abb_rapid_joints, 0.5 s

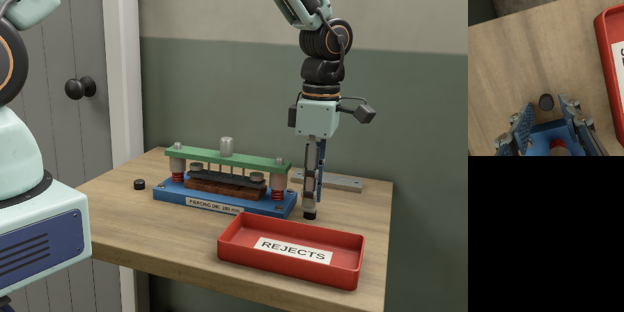R joints 8 40 -14 99 12 42 44, 517 -164 45, 0 -1 -100, -95 -31 0, 41. Torso joints 382. Base. Camera -134 -499 355, 74 59 -31, 63 -77 3
MoveAbsJ [8.2,40.0,-13.6,99.3,12.4,41.8,44.1], vmax, fine, tool0;
g_MoveTo 40.6;
Set_torso [382.5];
Set_base [0.0,0.0,0.0];

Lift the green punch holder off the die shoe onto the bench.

MoveAbsJ [1.5,26.9,-16.4,101.5,8.5,52.4,50.6], vmax, fine, tool0;
g_MoveTo 60.0;
